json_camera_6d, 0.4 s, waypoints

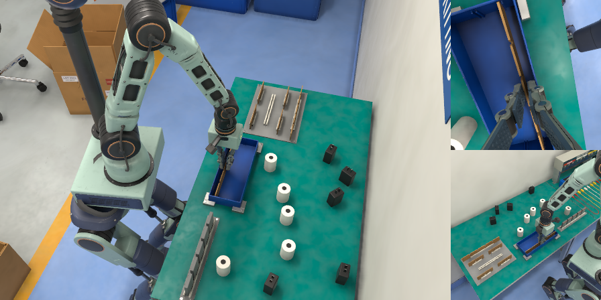R 1 45 1434, 1 62 79, -96 -21 17, 10. Base. Camera 2000, 0 -62 -79
{"arm": {"position": [0.001, 0.045, 1.434], "rotation": [-0.272, 0.760, -0.591, -0.962, -0.210, 0.173], "gripper": 0.010}, "base": [0.000, 0.000, 0.000]}

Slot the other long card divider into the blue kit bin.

{"arm": {"position": [0.022, 0.004, 1.413], "rotation": [-0.263, 0.759, -0.596, -0.965, -0.204, 0.166], "gripper": 0.009}, "base": [0.000, 0.000, 0.000]}
